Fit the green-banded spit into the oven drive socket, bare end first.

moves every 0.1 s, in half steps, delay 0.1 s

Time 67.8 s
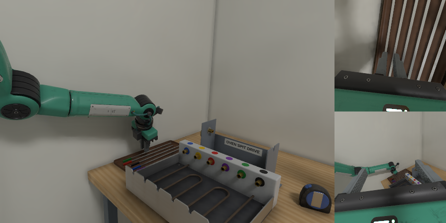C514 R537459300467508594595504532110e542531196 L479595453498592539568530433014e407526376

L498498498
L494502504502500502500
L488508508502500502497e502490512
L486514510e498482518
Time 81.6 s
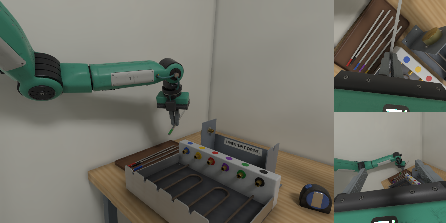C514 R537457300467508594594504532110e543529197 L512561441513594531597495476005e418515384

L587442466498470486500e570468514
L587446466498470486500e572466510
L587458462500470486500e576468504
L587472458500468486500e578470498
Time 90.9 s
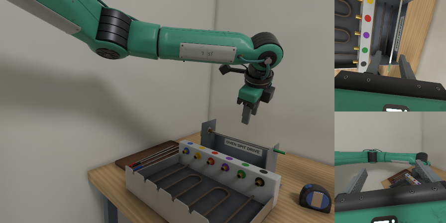C514 R537457299467508594594504532110e543529197 L564544404512588547565457563040e464489385

hold
hold
hold
hold
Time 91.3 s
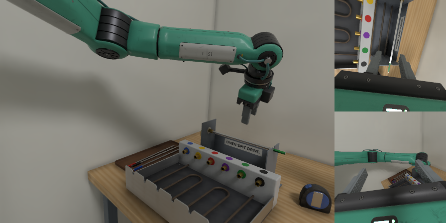C514 R537457299467508594594504532110e543529197 L564544404512588547565458563040e463489385

hold
hold
hold
hold
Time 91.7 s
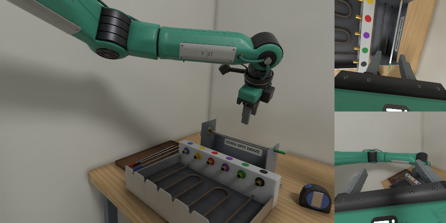C514 R537457299467508594594504532110e543529197 L564544404512588547565458563040e463489385

done
